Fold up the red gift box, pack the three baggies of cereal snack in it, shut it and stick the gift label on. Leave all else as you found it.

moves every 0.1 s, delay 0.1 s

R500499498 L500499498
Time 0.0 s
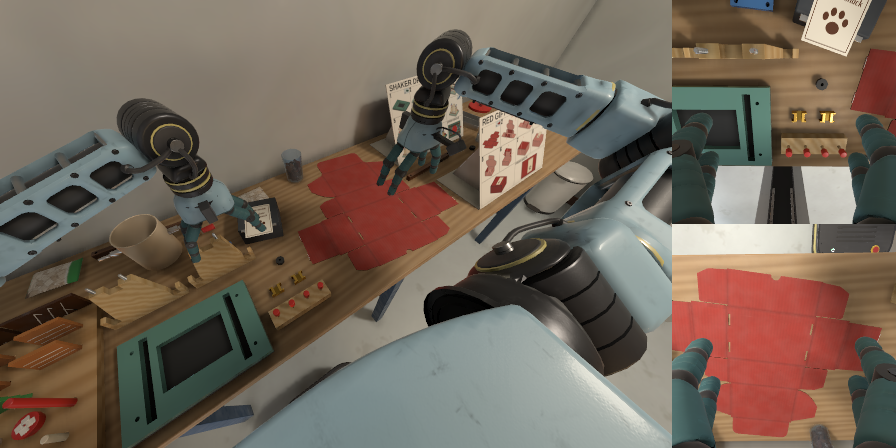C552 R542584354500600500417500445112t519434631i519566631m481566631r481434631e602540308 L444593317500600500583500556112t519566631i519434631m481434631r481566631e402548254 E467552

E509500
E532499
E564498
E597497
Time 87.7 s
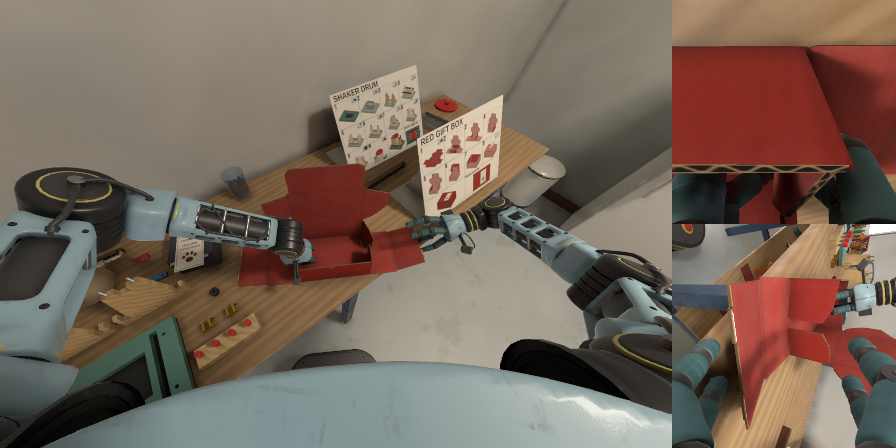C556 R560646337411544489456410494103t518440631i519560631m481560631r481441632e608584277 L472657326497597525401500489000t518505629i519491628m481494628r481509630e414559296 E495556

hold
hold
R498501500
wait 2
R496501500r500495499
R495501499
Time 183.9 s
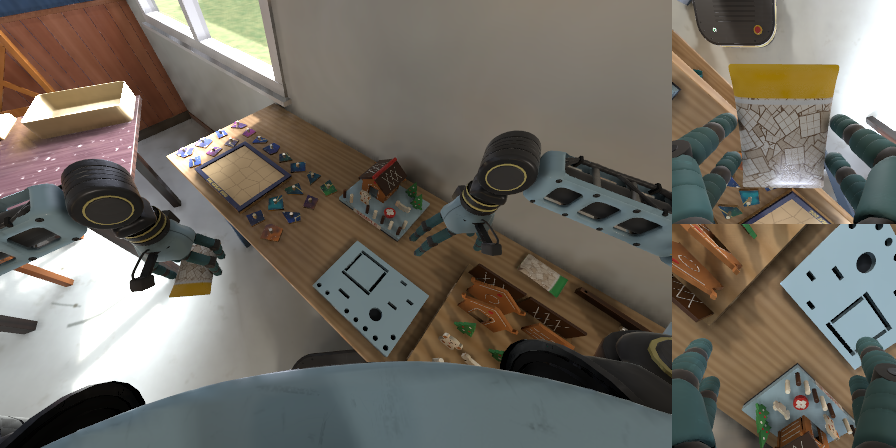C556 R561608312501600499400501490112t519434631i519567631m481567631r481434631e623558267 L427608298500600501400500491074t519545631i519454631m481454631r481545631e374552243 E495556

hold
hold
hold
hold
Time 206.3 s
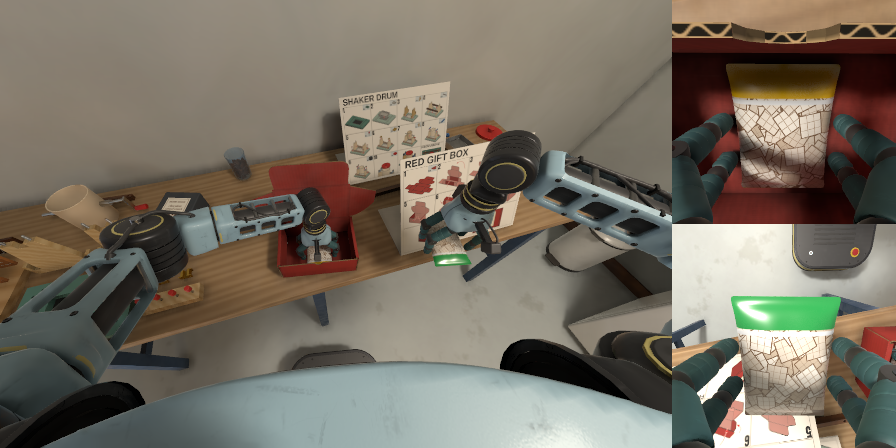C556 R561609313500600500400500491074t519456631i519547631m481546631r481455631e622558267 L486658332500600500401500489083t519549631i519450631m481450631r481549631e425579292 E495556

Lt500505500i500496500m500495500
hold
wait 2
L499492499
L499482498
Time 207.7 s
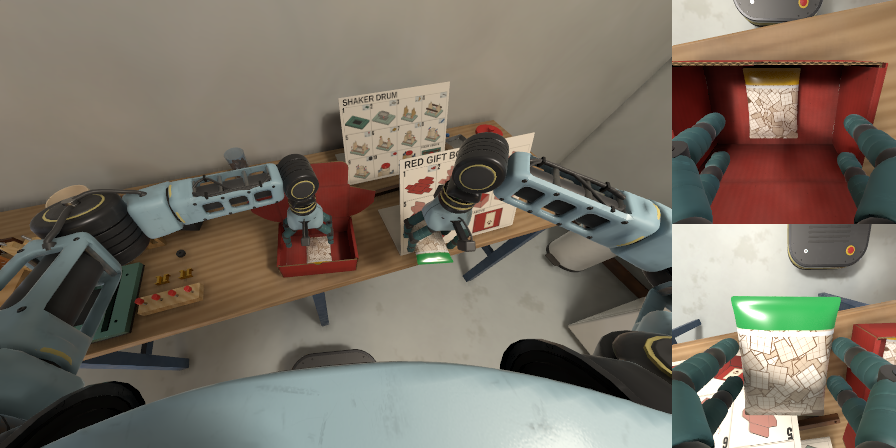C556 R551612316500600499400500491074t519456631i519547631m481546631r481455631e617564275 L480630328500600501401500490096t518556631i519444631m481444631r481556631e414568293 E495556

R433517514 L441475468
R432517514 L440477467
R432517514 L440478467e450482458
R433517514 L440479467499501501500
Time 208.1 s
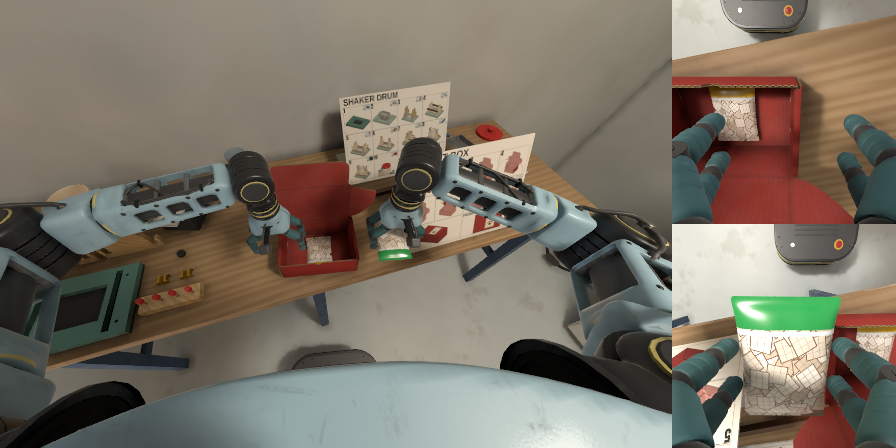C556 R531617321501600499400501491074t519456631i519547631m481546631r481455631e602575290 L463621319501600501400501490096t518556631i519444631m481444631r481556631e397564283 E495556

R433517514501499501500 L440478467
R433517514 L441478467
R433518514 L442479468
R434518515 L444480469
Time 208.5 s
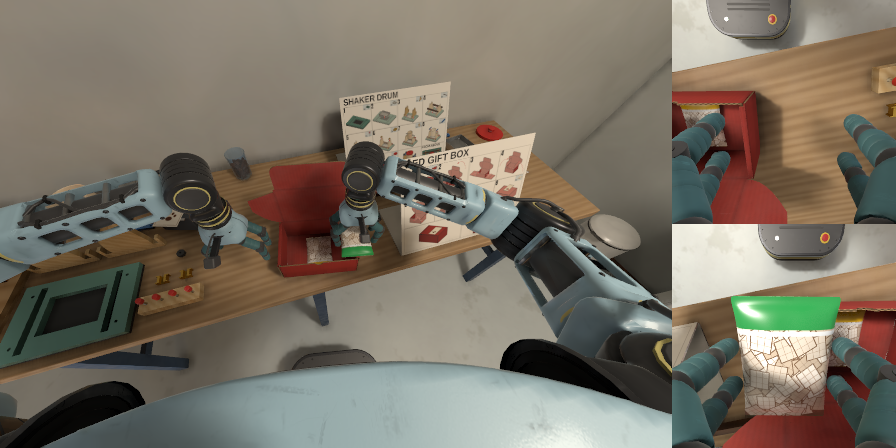C556 R510623326501600499401501490074t519456631i519547631m481546631r481455631e583580299 L444614309500600501400501491096t518556631i519444631m481444631r481556631e383558266 E495556

R441523514 L452483473
R451530513 L462486478
R466538511 L476491485
R479545508
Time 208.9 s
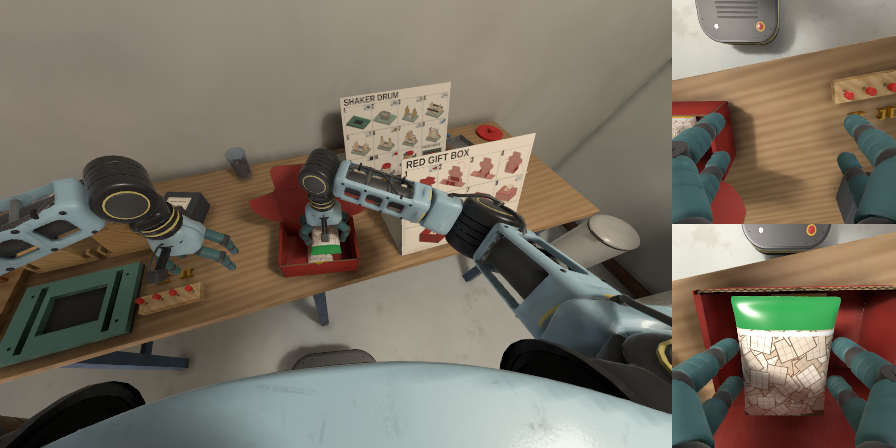C556 R492631330501600499401501490074t519456631i519547631m481546631r481455631e564582303 L429609301500600501400501491096t518556631i519444631m481444631r481556631e375553248 E495556

R489548506e484510494
R496549503
R499543501
R501535500
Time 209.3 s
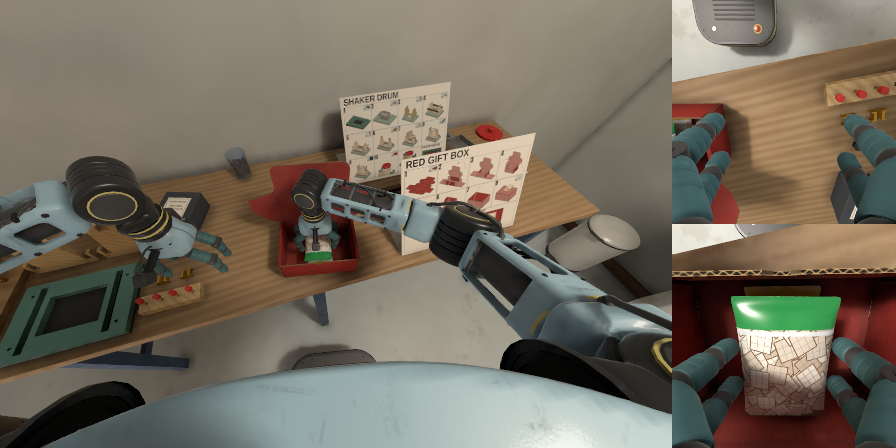C556 R487646332501600499401501490074t519456631i519547631m481546631r481455631e557585301 L427609300500600500400500491096t518556631i519444631m481444631r481556631e374552244 E495556

R502522499
L501499499
R502504499
hold
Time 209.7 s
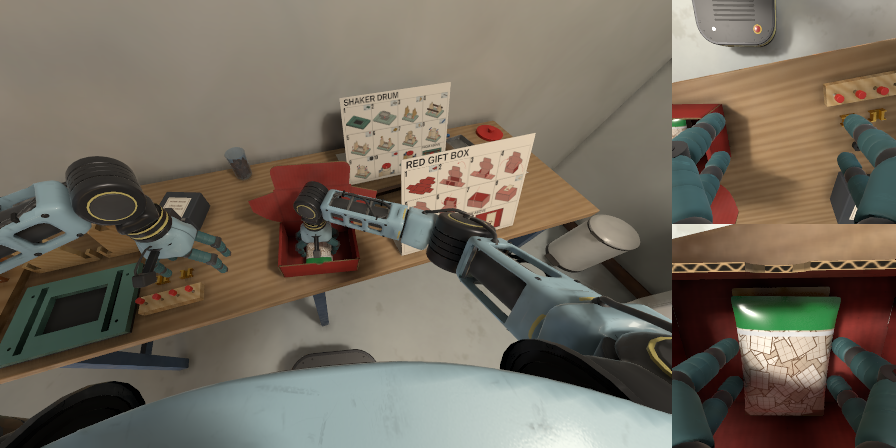C556 R487653332500600500401500490074t519456631i519547631m481546631r481455631e556588300 L427609300500600500400500491096t518556631i519444631m481444631r481556631e374552244 E495556

L501499499
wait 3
L502499499
R502499499 L503499499
hold
hold
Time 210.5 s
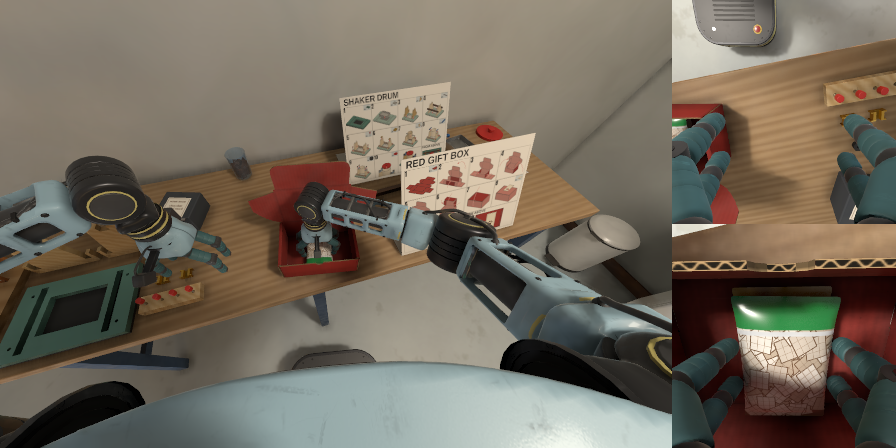C556 R487653332500600500401500490074t519456631i519547631m481546631r481455631e556588300 L427609300500600500400500491096t518556631i519444631m481444631r481556631e374552245 E495556

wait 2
Rt500504500i500495500m500495500r500505500
Rt500501500i500499500m500499500r500501500
Rt500498500i500502500m500502500r500498500
Rt500496500i500504500m500504500r500496500
Rt500491500i500507500m500507500r500492500
Rt500489500i500510500m500510500r500490500
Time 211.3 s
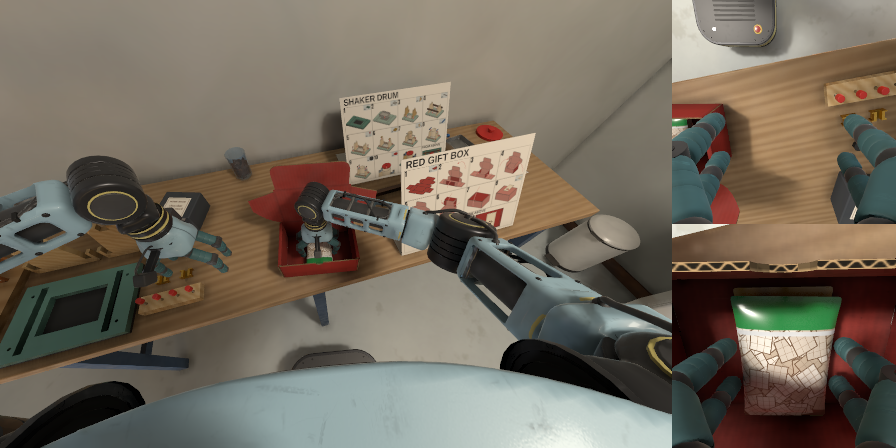C556 R487653332500600500401500490079t519454631i519549631m481548631r481453631e556588300 L427609300500600500400500491096t518556631i519444631m481444631r481556631e374552245 E495556

Rt500492500i500506500m500506500r500493500
Rt500497500i500502500
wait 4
R501496499
R501487499
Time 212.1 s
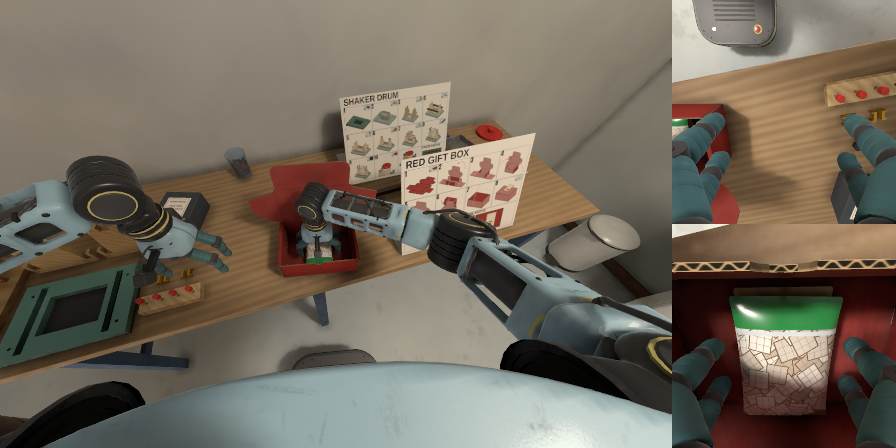C556 R487653332500600500401500490096t519444631i519556631m481556631r481444631e556588300 L427609300500600500400500491096t518556631i519444631m481444631r481556631e374552245 E495556

R501473499
R501457498
R505445496
R516441493
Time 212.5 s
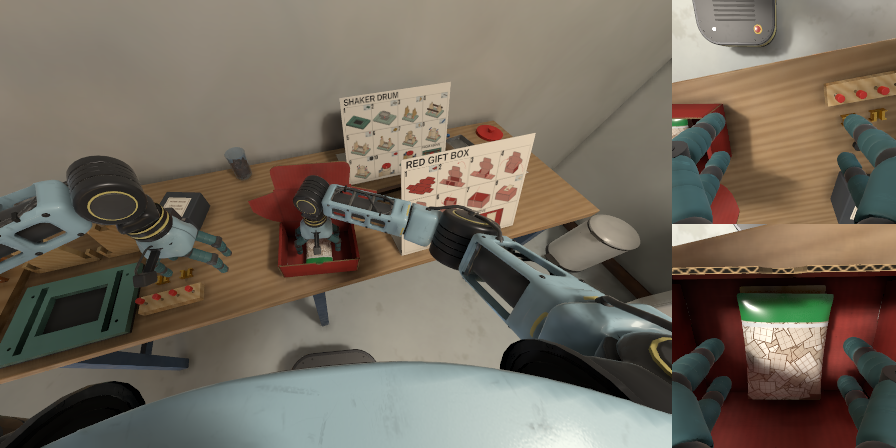C556 R487646332500600500401500490096t519444631i519556631m481556631r481444631e557586301 L427609300500600500400500491096t518556631i519444631m481444631r481556631e374552245 E495556

R530446489
R547457486
R559469483
R566476482
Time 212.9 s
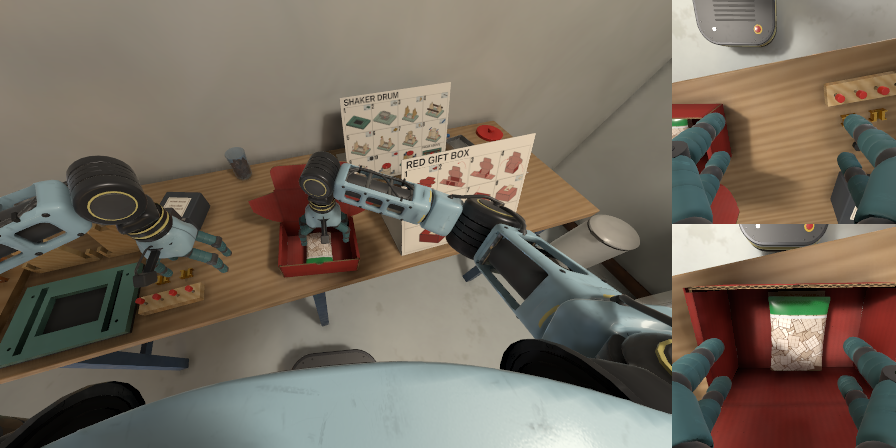C556 R494629330499600501401499490096t519444631i519556631m481556631r481444631e567582303 L427609300500600500400500491096t518556631i519444631m481444631r481556631e374552245 E495556

R568479481e563490483
R569480481
R569480480
R570480480
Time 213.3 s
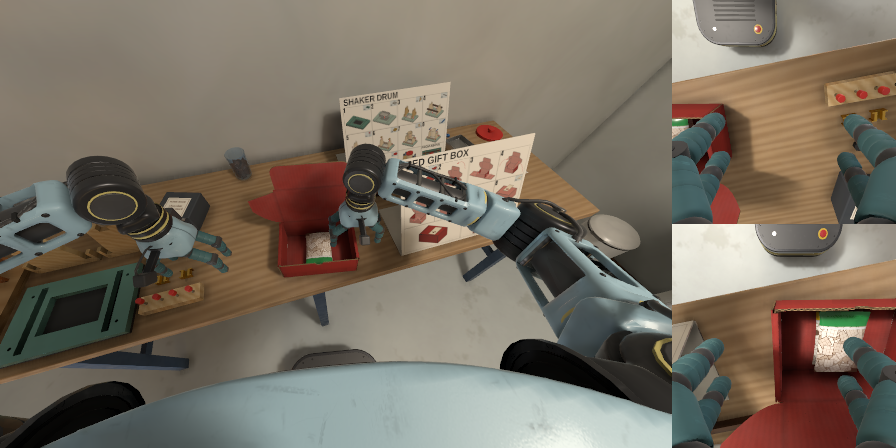C556 R515622324499600501401499490096t519444631i519556631m481556631r481444631e586580298 L427609300500600500400500491096t518556631i519444631m481444631r481556631e374552245 E495556

R570481480
R570481481
R569481481499501499500
R567481481
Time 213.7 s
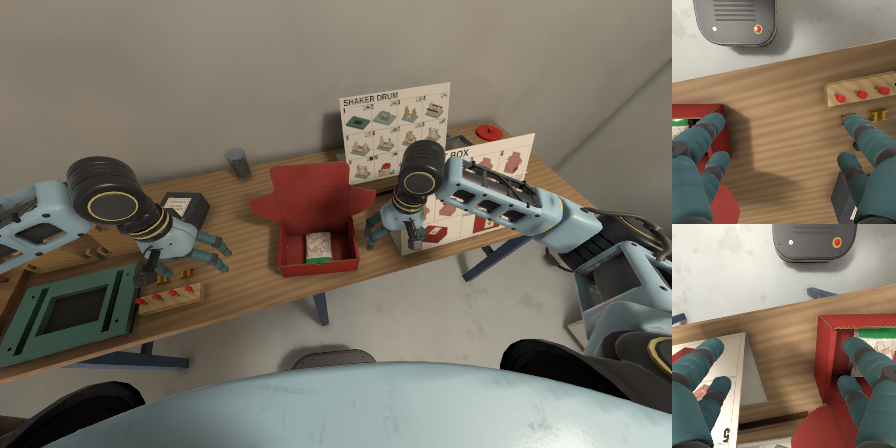C556 R536616319499600501401499490096t519444631i519556631m481556631r481444631e606573287 L427609300500600500400500491096t518556631i519444631m481444631r481556631e374552245 E495556

R562482482
R551485485
R538489488
R523493493
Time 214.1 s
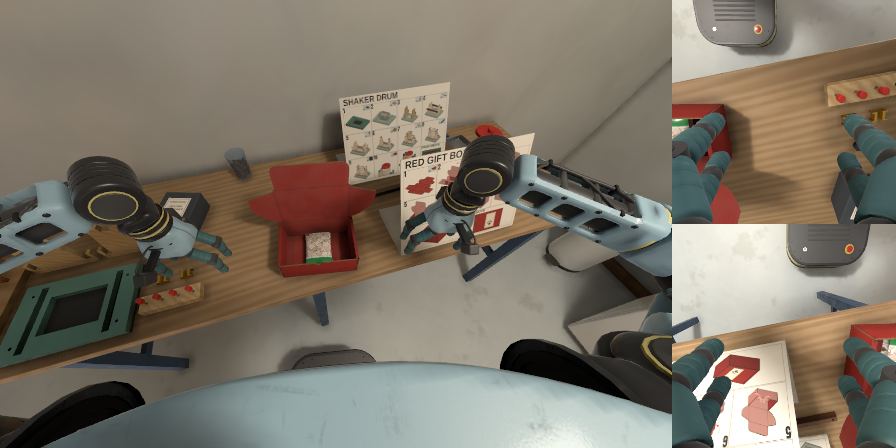C556 R556610314499600501400499491096t519444631i519556631m481556631r481444631e620562272 L427609300500600500400500491096t518556631i519444631m481444631r481556631e374552245 E495556

hold
hold
hold
hold
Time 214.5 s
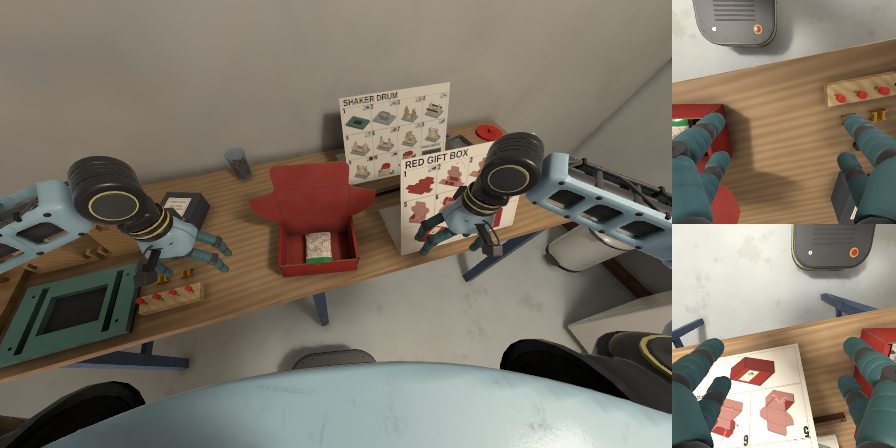C556 R562609313500600500400500491096t519444631i519556631m481556631r481444631e623558266 L427609300500600500400500491096t518556631i519444631m481444631r481556631e374552245 E495556

R500500498
hold
B500496501
B501490503
B501484505
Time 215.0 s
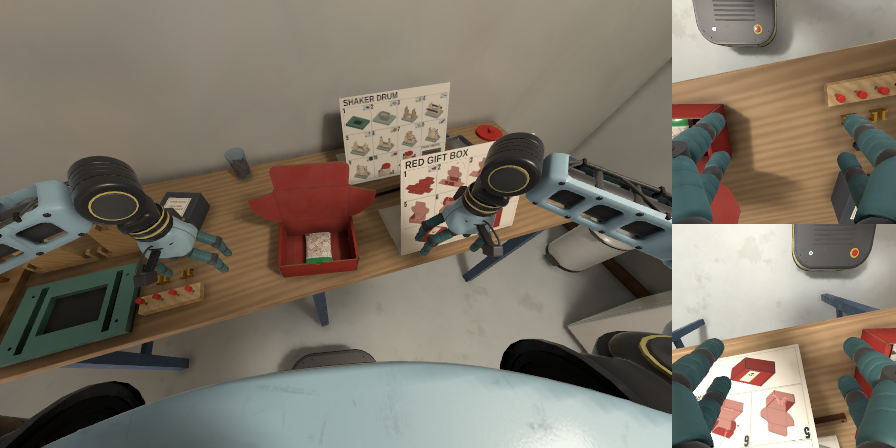C556 R562609312500600500400500491096t519444631i519556631m481556631r481444631e623558266 L427609300500600500400500491096t518556631i519444631m481444631r481556631e374552245 E495556

B501479507
B502474508
B503469510
B503464511
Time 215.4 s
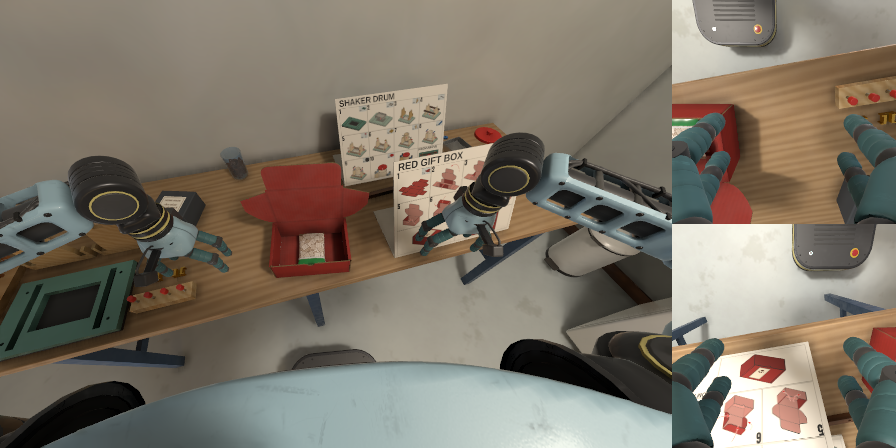C556 R562609312500600500400500491096t519444631i519556631m481556631r481444631e623558266 L427609300500600500400500491096t518556631i519444631m481444631r481556631e374552245 E495556

B503459513
B503455514
B504451516
B504447517
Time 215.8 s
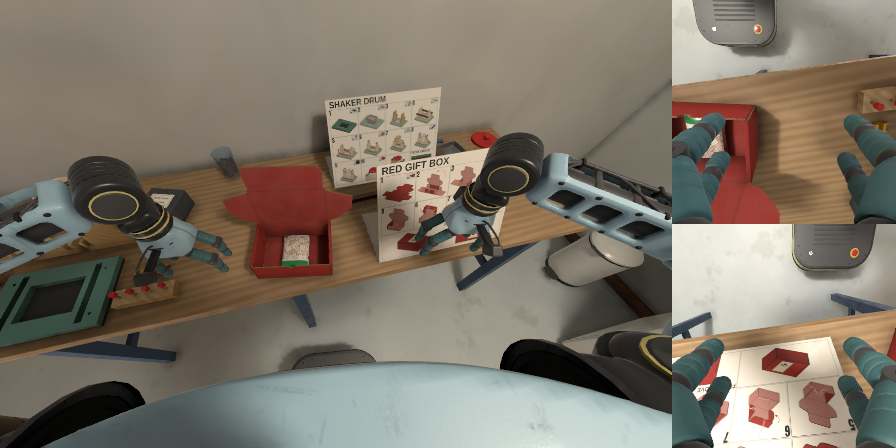C556 R562609312500600500400500491096t519444631i519556631m481556631r481444631e624558266 L427609300500600500400500491096t518556631i519444631m481444631r481556631e374552245 E495556

B504443518
B504441518
B505438519
B506436520
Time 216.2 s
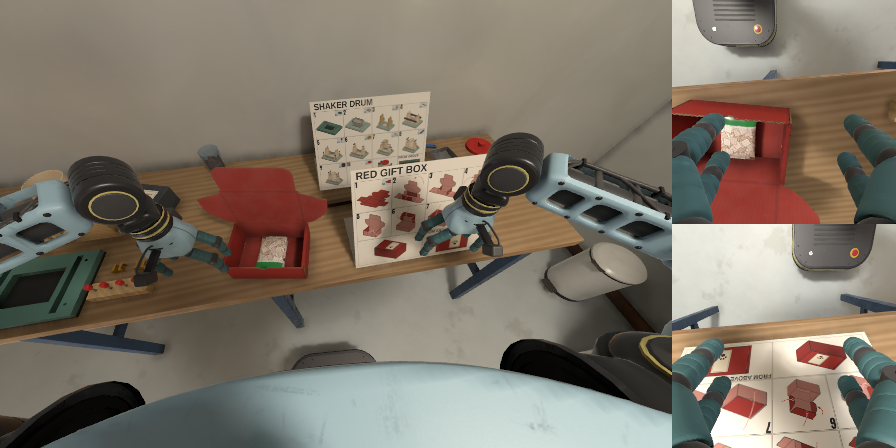C556 R562609312500600500400500491096t519444631i519556631m481556631r481444631e623558267 L427609300500600500400500491096t518556631i519444631m481444631r481556631e374552245 E495556

B506434521
B505433521
B505431521
B506431522
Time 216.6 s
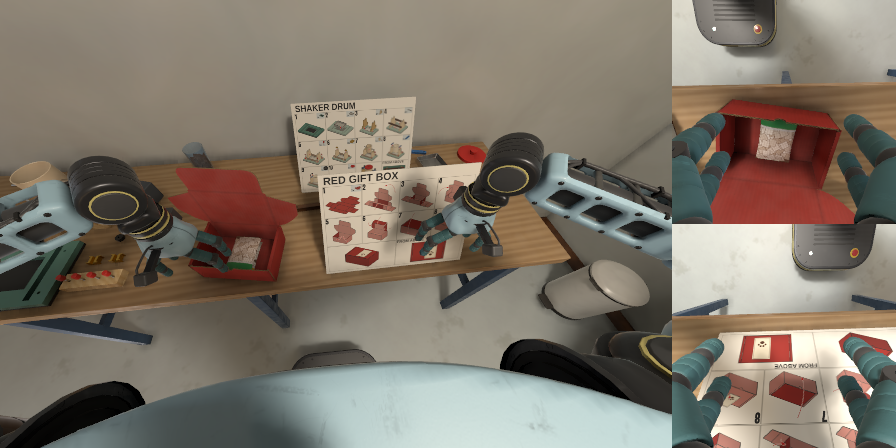C556 R562609312500600500400500491096t519444631i519556631m481556631r481444631e623558266 L427609300500600500400500491096t518556631i519444631m481444631r481556631e374552245 E495556

B506431522
B506432521
B505433521
B505435521
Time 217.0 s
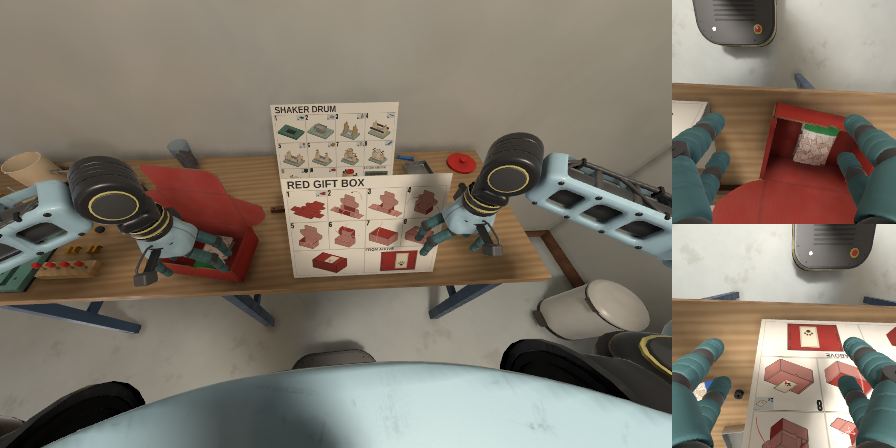C556 R562609312500600500400500491096t519444631i519556631m481556631r481444631e623558267 L427609300500600500400500491096t518556631i519444631m481444631r481556631e374552245 E495556

B505436520
B505438519
B505441519
B505445518
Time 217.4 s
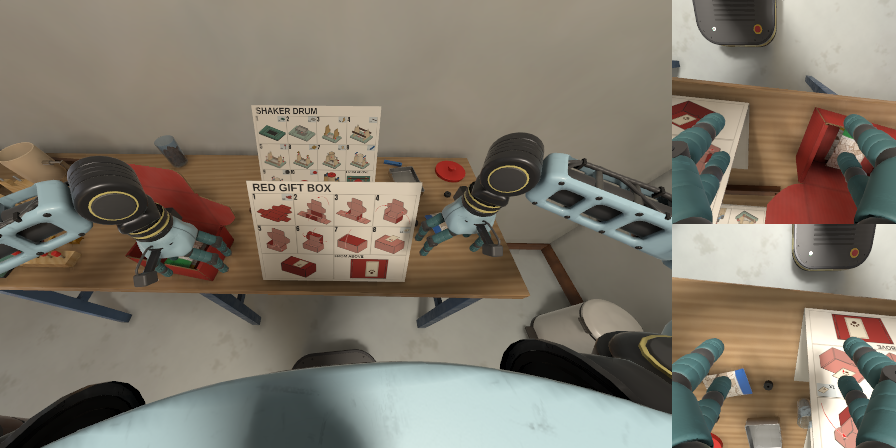C556 R562609312500600500400500491096t519444631i519556631m481556631r481444631e623558267 L427609300500600500400500491096t518556631i519444631m481444631r481556631e374552245 E495556

B504448516
B503452515
B503456514
B503460512
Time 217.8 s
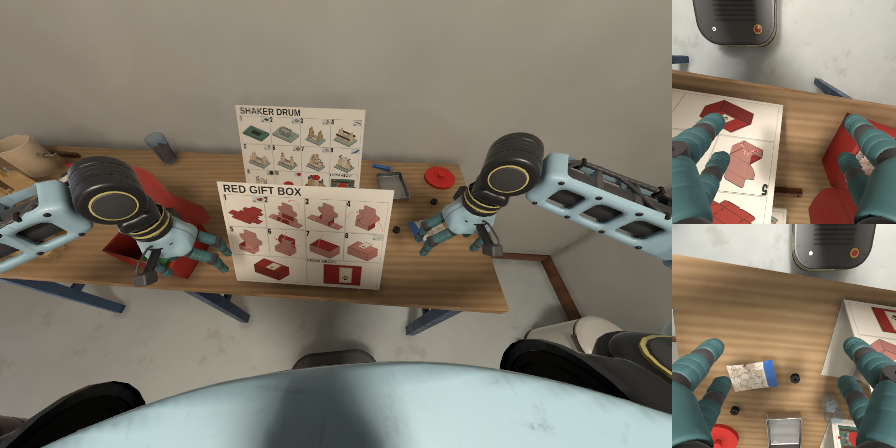C556 R562609312500600500400500491096t519444631i519556631m481556631r481444631e622558266 L427609300500600500400500491096t518556631i519444631m481444631r481556631e373552245 E495556

B503465511
B502470510
B502475508
B502481506
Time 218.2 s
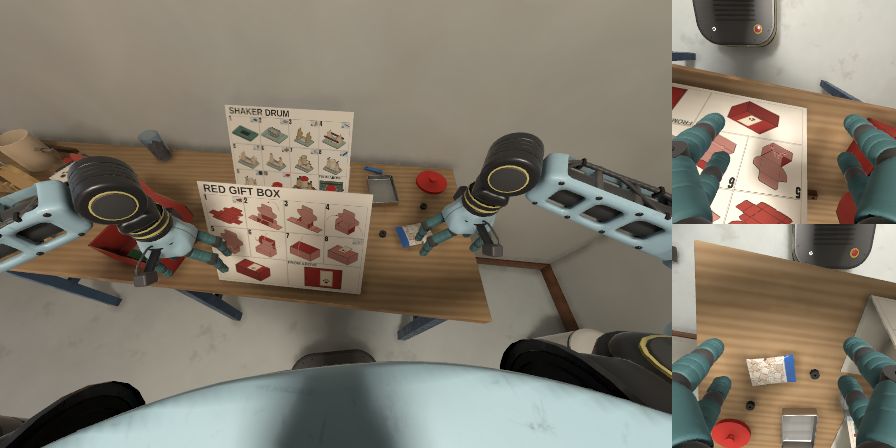C556 R561609312500600500400500491096t519444631i519556631m481556631r481444631e622558266 L427609300500600500400500491096t518556631i519444631m481444631r481556631e373552245 E495556

B501486504
B500492502
hold
hold
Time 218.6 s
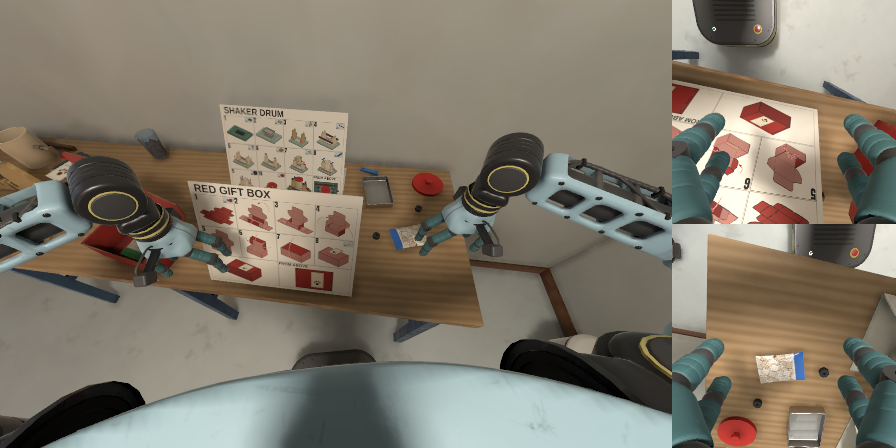C556 R561609312500600500400500491096t519444631i519556631m481556631r481444631e622558266 L427609300500600500400500491096t518556631i519444631m481444631r481556631e373552245 E495556

hold
hold
hold
hold
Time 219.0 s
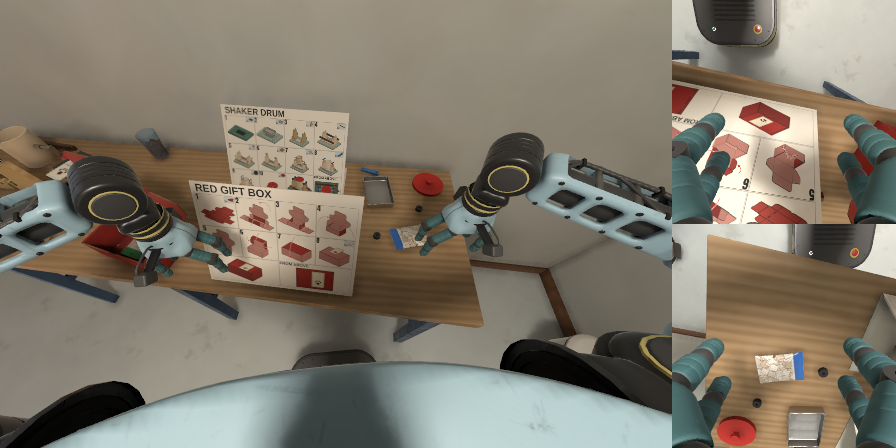C556 R562609312500600500400500491096t519444631i519556631m481556631r481444631e623558266 L427609300500600500400500491096t518556631i519444631m481444631r481556631e374552245 E495556

hold
hold
R499500500500502500500t500499500i500501500m500501500r500499500
R499504506500509500500
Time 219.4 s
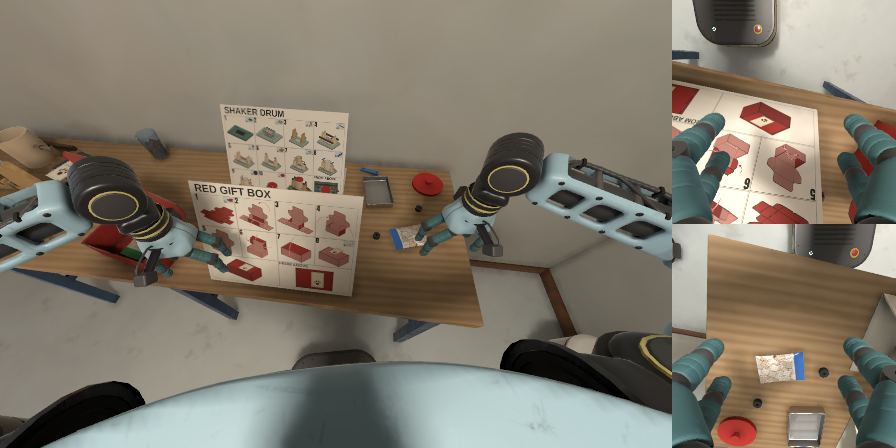C556 R562609312500600500400500491096t519444631i519556631m481556631r481444631e623558266 L427609300500600500400500491096t518556631i519444631m481444631r481556631e374552245 E495556

R499509514500519500500r500499500
R498514522500528500500
R497517527500535500500
R497519530500538500500
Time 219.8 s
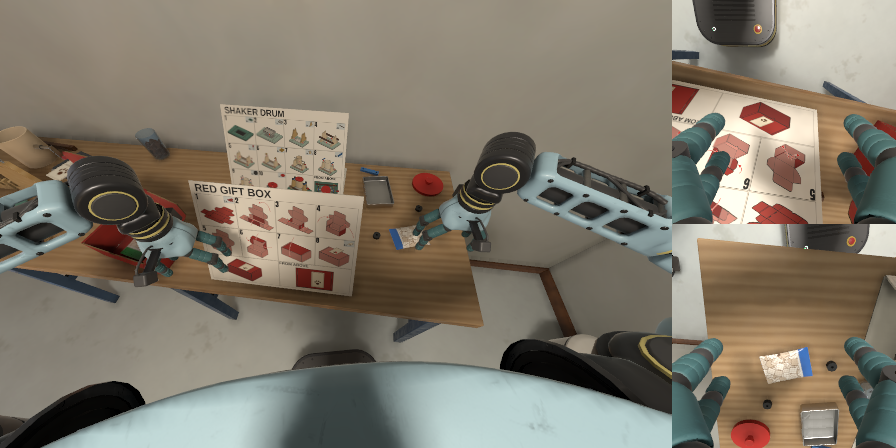C556 R561611316500600500400500507098t519443631i519557631m481557631r481443631e621561269 L427609300500600500400500491096t518556631i519444631m481444631r481556631e374552245 E495556

R496520531501540500500
R496520531501541500500
R496520531501541500500
R497520531501541500500
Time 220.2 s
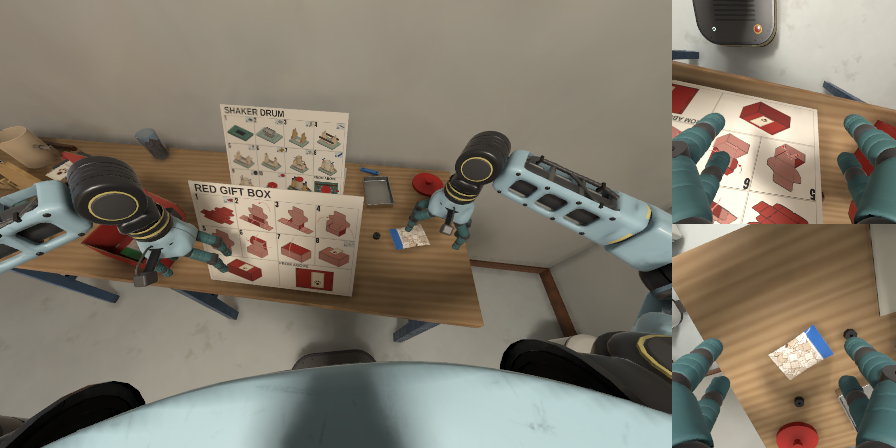C556 R560617326500600499412500548098t519443631i519557631m481557631r481443631e617567275 L427609300500600500400500491096t518556631i519444631m481444631r481556631e374552245 E495556

R497520531501541500500
R497520531501541499500
R497520531501540499500
R497518529501537500500
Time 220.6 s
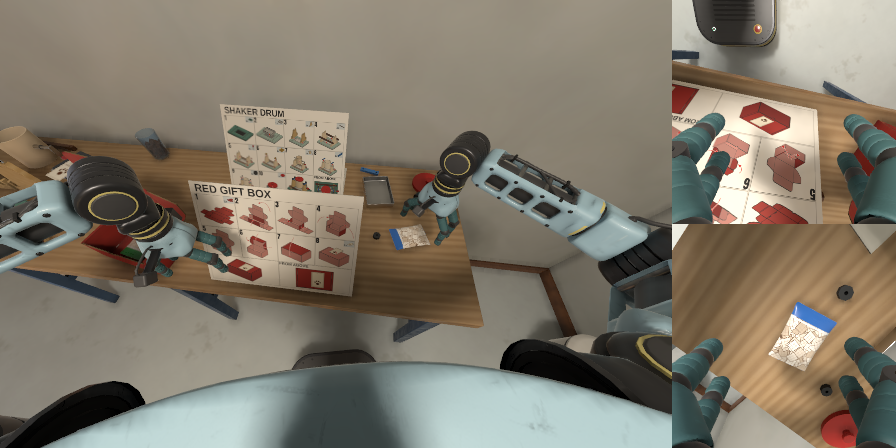C556 R559624336500600499442501582098t519443631i519557631m481557631r481443631e611573281 L427609300500600500400500491096t518556631i519444631m481444631r481556631e374552245 E495556

R497515525501533500500
R498510517501523500500
R499505509
hold
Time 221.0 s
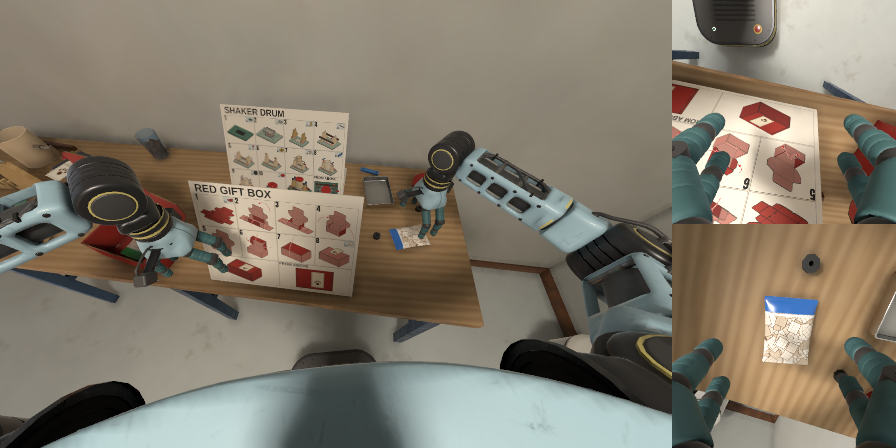C556 R558629345500600499476501597098t519443631i519557631m481557631r481443631e606577285 L427609300500600500400500491096t518556631i519444631m481444631r481556631e374552245 E495556

hold
hold
hold
hold
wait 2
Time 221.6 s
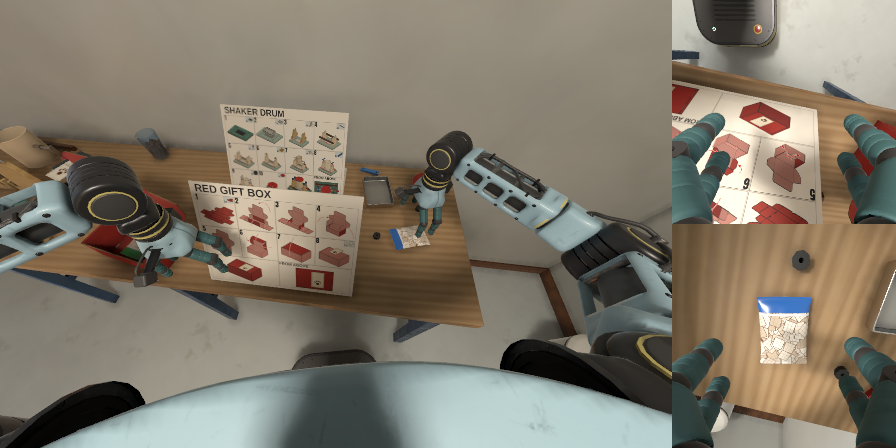C556 R558630346500600500480500598098t519443631i519557631m481557631r481443631e605577285 L427609300500600500400500491096t518556631i519444631m481444631r481556631e374552245 E495556

R499500499
hold
hold
R500499499
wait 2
R503509500500501500500
R506520500
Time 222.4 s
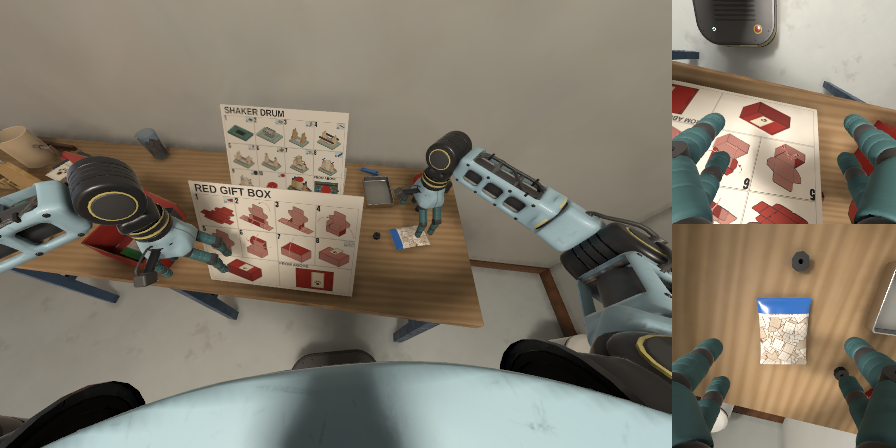C556 R558630346500600500480500598098t519443631i519557631m481557631r481443631e605577285 L427609300500600500400500491096t518556631i519444631m481444631r481556631e374552245 E495556

R508536501500502500500e499506497
R509548501
R507555501
R505556500
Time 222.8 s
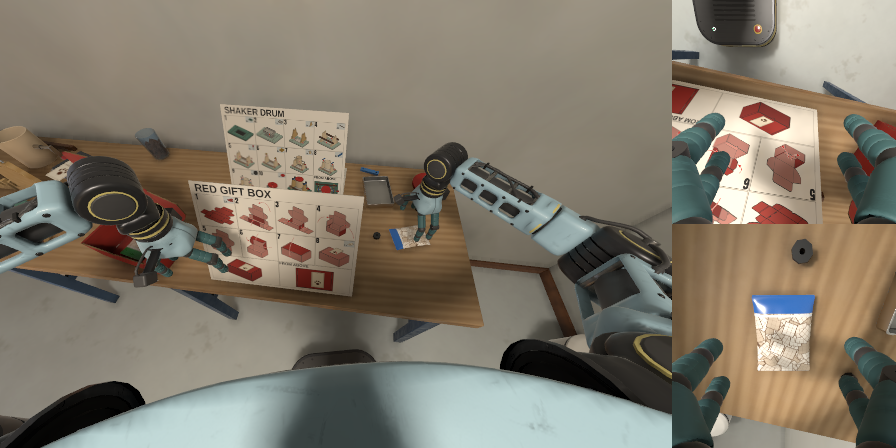C556 R560639346500600499481501598098t519443631i519557631m481557631r481443631e605579285 L427609300500600500400500491096t518556631i519444631m481444631r481556631e374552245 E495556

R502549499
R501539498501500500500
R500524498
hold
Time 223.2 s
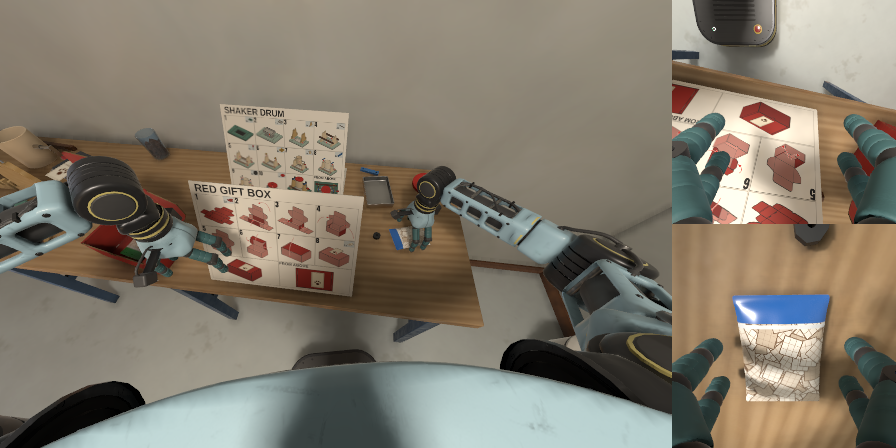C556 R561655347500600499482501598098t519443631i519557631m481557631r481443631e602584284 L427609300500600500400500491096t518556631i519444631m481444631r481556631e374552245 E495556

R500505499
hold
hold
hold
